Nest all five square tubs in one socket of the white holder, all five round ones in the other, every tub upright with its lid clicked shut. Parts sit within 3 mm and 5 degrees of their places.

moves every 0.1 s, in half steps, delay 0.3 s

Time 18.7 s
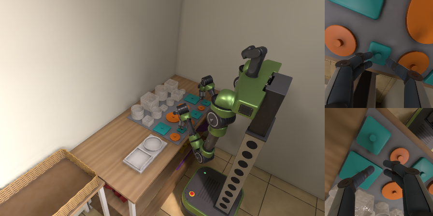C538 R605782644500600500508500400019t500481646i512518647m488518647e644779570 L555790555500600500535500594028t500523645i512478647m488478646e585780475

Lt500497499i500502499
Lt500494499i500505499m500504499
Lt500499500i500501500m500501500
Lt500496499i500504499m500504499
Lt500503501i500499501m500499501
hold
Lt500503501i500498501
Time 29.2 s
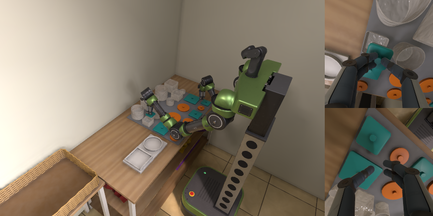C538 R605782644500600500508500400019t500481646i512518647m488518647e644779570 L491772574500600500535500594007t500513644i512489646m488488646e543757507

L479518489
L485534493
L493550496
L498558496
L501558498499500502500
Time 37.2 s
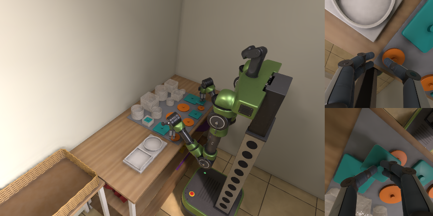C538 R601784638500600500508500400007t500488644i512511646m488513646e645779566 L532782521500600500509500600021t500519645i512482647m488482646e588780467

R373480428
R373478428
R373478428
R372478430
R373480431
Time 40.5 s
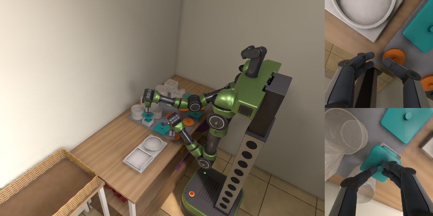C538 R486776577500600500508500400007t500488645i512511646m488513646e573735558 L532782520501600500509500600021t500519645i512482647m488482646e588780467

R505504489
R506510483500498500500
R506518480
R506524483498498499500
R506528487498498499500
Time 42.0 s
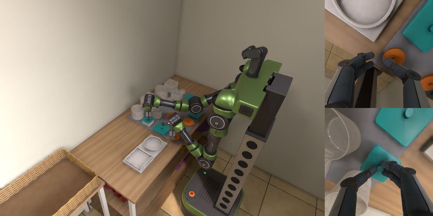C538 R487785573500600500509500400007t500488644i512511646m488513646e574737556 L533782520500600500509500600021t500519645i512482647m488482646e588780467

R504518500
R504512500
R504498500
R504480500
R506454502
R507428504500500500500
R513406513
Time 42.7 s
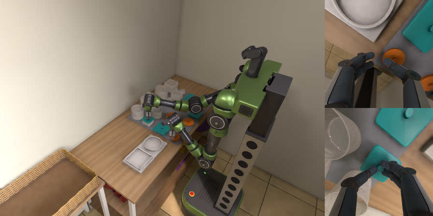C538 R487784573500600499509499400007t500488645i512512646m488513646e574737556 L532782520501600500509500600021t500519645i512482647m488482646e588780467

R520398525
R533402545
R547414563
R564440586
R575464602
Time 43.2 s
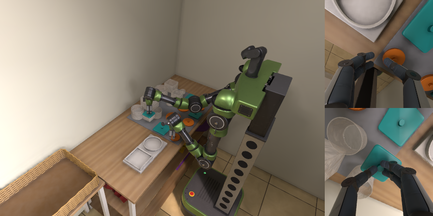C538 R488769575500600499509499400007t500489645i512512646m488514646e573736557 L532782520501600500509500600021t500519645i512482647m488482646e588780467

R583484612
R587494617
R587498620
R586498621
R587498620
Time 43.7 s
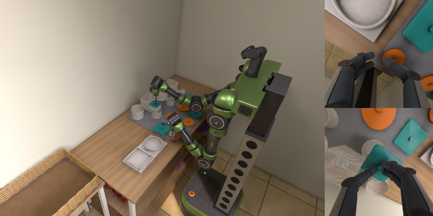C538 R502759594500600499509499400007t500489645i512512646m488514646e578742565 L532782520501600500509500600021t500519645i512482647m488482646e588780467

R587498620503500499500
R587498620
R587498620
R587498620
R587500620
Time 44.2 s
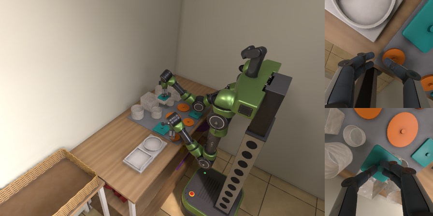C538 R519759619500600499509499400007t500489645i512512646m488514646e588750577 L532782520501600500509500600021t500519645i512482647m488482646e588780467

R587500620
R586500619
R579504607502500501500
R568512593
R551514568
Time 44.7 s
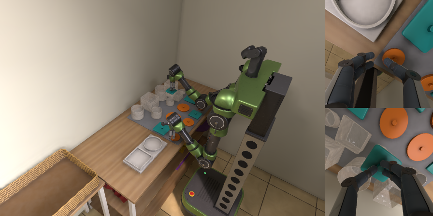C538 R539759647500600500509500400007t500489645i512512646m488514646e599754592 L532782520501600500509500600021t500519645i512482647m488482646e588780467

R534514543
R519510522
hold
hold
hold
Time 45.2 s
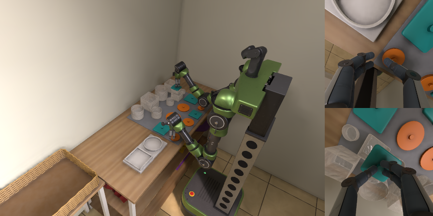C538 R548762661500600500509500400007t500489645i512512646m488514647e604755597 L532782521501600500509500600021t500519645i512482647m488482646e588780467

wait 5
R499498497
hold
R500498496
hold
hold
R501498498
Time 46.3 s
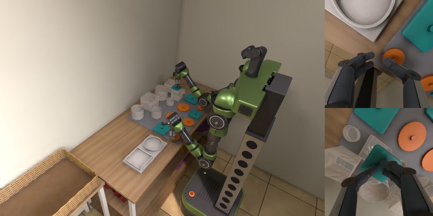C538 R549762661500600500509500400007t500489645i512512646m488514647e605755597 L532782521501600500509500600021t500519645i512482647m488482646e588780467

hold
R502496501
R507492504
R512492510
R515494517499502502500
R519502519
R519516519
R515534514
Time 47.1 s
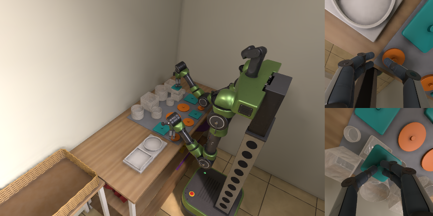C538 R549762662500600500509500400007t500489645i512512646m488514647e605755598 L532782521501600500509500600021t500519645i512482647m488482646e588780467

R509550508
R503562502502500501500
R503568499
R501568498
R501560498
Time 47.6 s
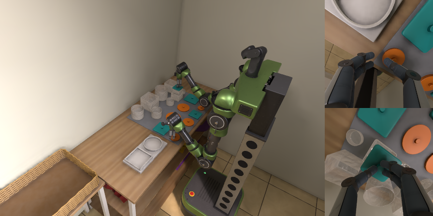C538 R552768666500600500508500400007t500489645i512512646m488514647e608757598 L532782521501600500509500600021t500519645i512482647m488482646e588780467

R501550498
R501536498
R501524498
R501512498
R501506498
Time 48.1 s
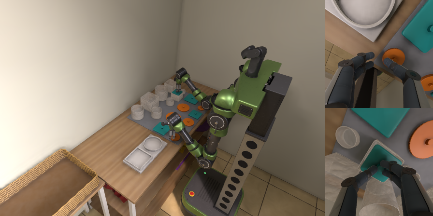C538 R552780666499600500508500400007t500489645i512512646m488514647e611761595 L532782521501600500509500600021t500519645i512482647m488482646e588780467

hold
hold
hold
Rt500505498i500496499m500496498
Rt500499500i500499500m500499500
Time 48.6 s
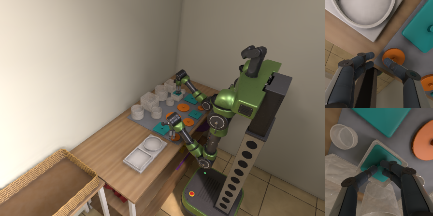C538 R552783666499600500508500400007t500489645i512512646m488514647e612762594 L532782521501600500509500600021t500519645i512482647m488482646e588780467

Rt500498500i500501500m500502500
Rt500497500i500503500m500503500
Rt500497500i500504500m500504500
Rt500497500i500505500m500504500
Rt500497500
Rt500497500m500501500
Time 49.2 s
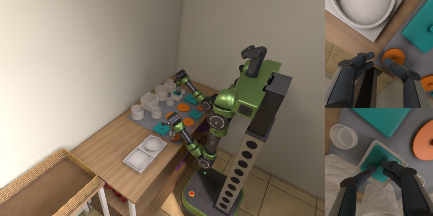C538 R552783666499600500508500400013t500485645i512514647m488517647e612762594 L532782521501600500509500600021t500519645i512482647m488482646e588780467

hold
Rt500498500m500499500
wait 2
R501496498
hold
R501490498
R503482499
R505470496
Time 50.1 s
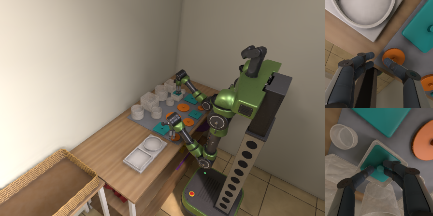C538 R552783666499600500508500400020t500481645i512518647m488518647e612762594 L532782521501600500509500600021t500519645i512482647m488482646e588780467

R513460491
R526456481
R545462467
R569476451
R591492435
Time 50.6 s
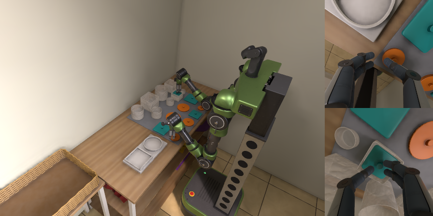C538 R553778665499600500508500400020t500481645i512518647m488518647e612761595 L532782521501600500509500600021t500519645i512482647m488482646e588780467

R608504424
R616514418
R619520414
R619524414
R619526414
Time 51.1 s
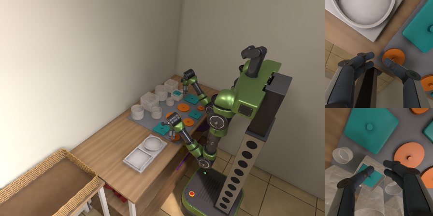C538 R569775654499600501508501400020t500481645i512518647m488518647e620768588 L532782521501600500509500600021t500519645i512482647m488482646e588780467

R619526417
R609530422498500496500
R595534433
R571536448
R549538465
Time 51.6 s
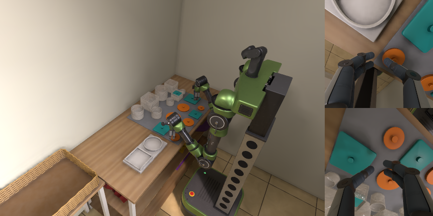C538 R596781635499600501508501400020t500481645i512518647m488518647e643779567 L532782520501600500509500600021t500519645i512482647m488482646e588780467

R530534479
R516528489
R506516494
R501508498
hold
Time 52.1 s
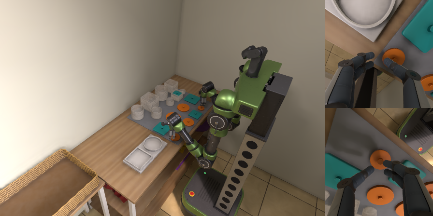C538 R606788628500600500508500400020t500481645i512518647m488518647e653780557 L532782520501600500509500600021t500519645i512482647m488482646e588780467

hold
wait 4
R501502498
R501506498
R503514499
R503520499
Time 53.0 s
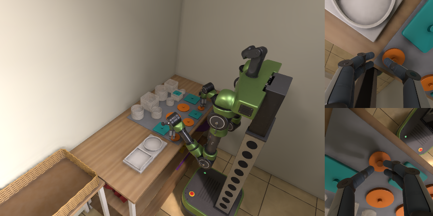C538 R606789628500600500508500400020t500481645i512518647m488518647e654780555 L532782521501600500509500600021t500519645i512482647m488482646e588780467

R503524499
R502526497
R501522498
R501516498501500503500
hold
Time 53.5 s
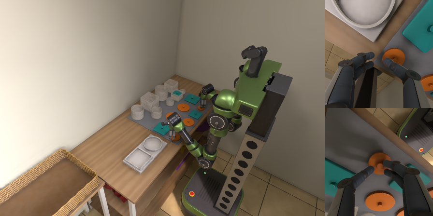C538 R606793628500600500508500400020t500481645i512518647m488518647e656780554 L532782521501600500509500600021t500519645i512482647m488482646e588780467

hold
R501506498500500500500
Rt500503500i500497500m500496500
Rt500504500i500496500m500495500
hold
Rt500505500i500495500m500495500
Rt500505500i500496500m500495500
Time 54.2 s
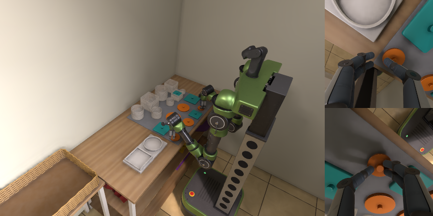C538 R606795627499600500508500400020t500481645i512518646m488518647e657780552 L532782520501600500509500600021t500519645i512482647m488482646e588780467

Ri500496500m500495500
Rt500505500i500501500m500494500
Rt500501500i500499500m500499500
Rt500504498i500496498m500496498
Rt500508496i500492497m500493497
Rt500511495i500490496m500491496
Ri500491497m500492497
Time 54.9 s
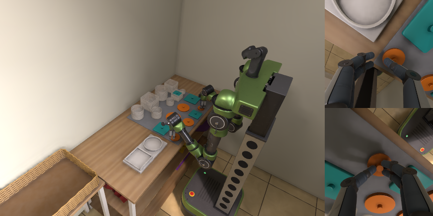C538 R606795627499600500508500400011t500486646i512514647m488514647e657780552 L532782520501600500509500600021t500519645i512482647m488482646e588780467

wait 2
R501500498
R500494500
R498482503
R494466510
R481452530
R466446554500498500500
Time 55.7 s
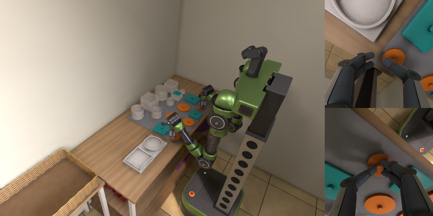C538 R606795627500600500508500400007t500487644i512512646m488512646e657780552 L532782520501600500509500600021t500519645i512482647m488482646e588780467

R447446580500496500500
R435448598500496500500
R427452610500494500500
R424454613500494500500
R422456614502494501500
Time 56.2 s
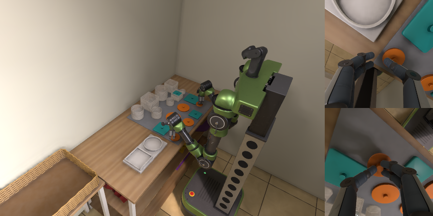C538 R601787635499600500509500400007t500487644i512512646m488512646e648780563 L532782520501600500509500600021t500519645i512482647m488482646e588780467

R421458616502494501500
R421466616502494501500
R424476613502494501500
R429498604
R440520590502496501500
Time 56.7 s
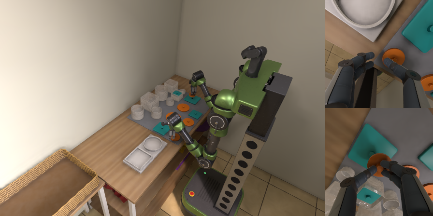C538 R585778659500600499513499401007t500487644i512512646m488512646e630772586 L532782521500600500509500600021t500519645i512482647m488482646e588780467

R456532565
R471532541
R484522521
R493512507503500502500
hold
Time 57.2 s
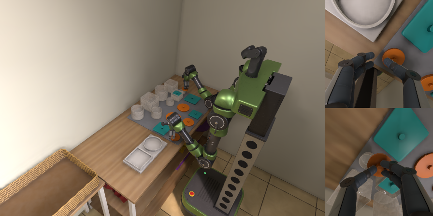C538 R571778680500600499517499401007t500487644i512512646m488512646e620761602 L532782521500600500509500600021t500519645i512482647m488482646e588780467

hold
hold
hold
hold
R500498507
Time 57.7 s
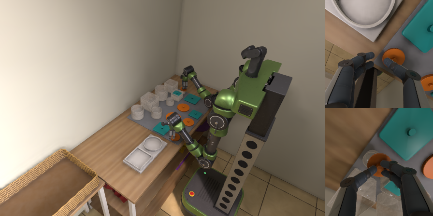C538 R569781682499600500517500401007t500487644i512512646m488512646e619761602 L532782521501600500509500600021t500519645i512482647m488482646e588780467

R499500516501500498500
R500504526499500497500
R500512531499500497500
R498520525499500497500
R499528516
R501530506
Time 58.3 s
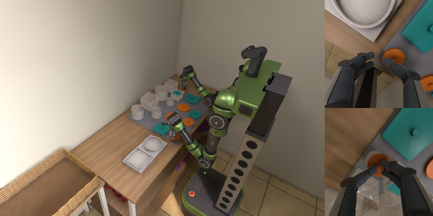C538 R569782685501600500517500401007t500487644i512512646m488512646e619759604 L532782521500600500509500600021t500519645i512482647m488482646e588780467

R502530501
R501530498
R501530498
R501524498
R502522497
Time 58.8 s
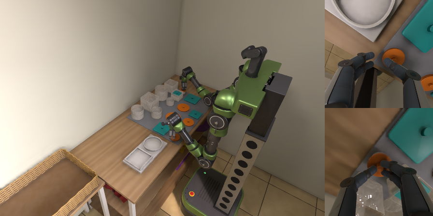C538 R568788688502600499517499401007t500487644i512512646m488512646e618758605 L532782521500600500509500600021t500519645i512482647m488482646e588780467

R501522498
hold
hold
R501516498
R501508498
R502492497
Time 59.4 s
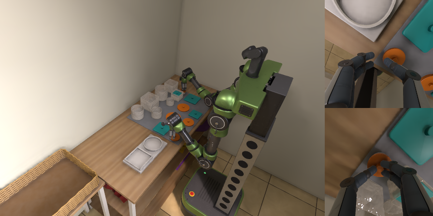C538 R568789688501600500517500401007t500488644i512512646m488512646e619759604 L533782520501600500509500600021t500519645i512482647m488482646e588780467

R502472497
R500444493
R494418487
R485400476
R471394460
R453408439
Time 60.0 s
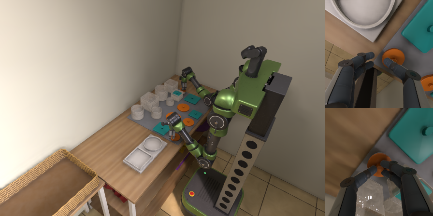C538 R568785688501600500517499401007t500488644i512512646m488512646e618758605 L532782521501600500509500600021t500519645i512482647m488482646e588780467

R438432418500500500500
R423460401
R416480390
R411492384499500502500
R411500384
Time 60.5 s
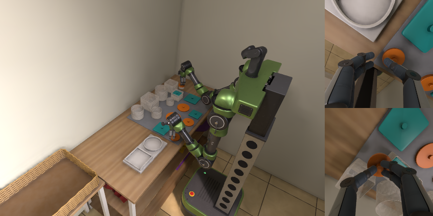C538 R561768680501600500517500401007t500488644i512512646m488512646e612755605 L532782521500600500509500600021t500519645i512482647m488482646e588780467

R416510390
R424522399
R443530421
R461534446
R481524471
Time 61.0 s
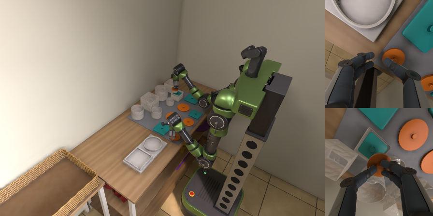C538 R543766657500600500517500401007t500488644i512512646m488512646e604756595 L532782521500600500509500600021t500519645i512482647m488482646e588780467

hold
hold
hold
hold
hold
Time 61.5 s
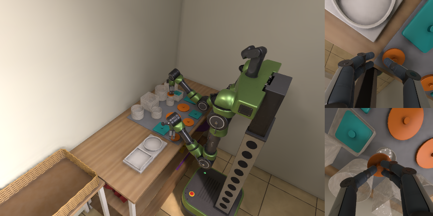C538 R535772646501600500517500401007t500488644i512512646m488512646e601757589 L532782520501600500509500600021t500519645i512482647m488482646e588780467

hold
R501502491
R502506482
R501516472498500499500
R502526471
R502540478499500497500
R500550488
R500556496
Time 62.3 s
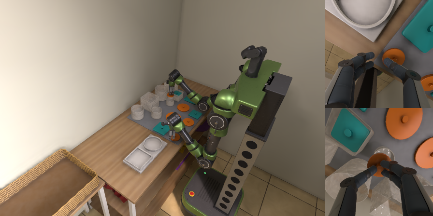C538 R535773643501600499517499401007t500488644i512512646m488512646e602759586 L532782520501600500509500600021t500519645i512482647m488482646e588780467

R501556498
R503548499
R503538499
R503526499
R501514498
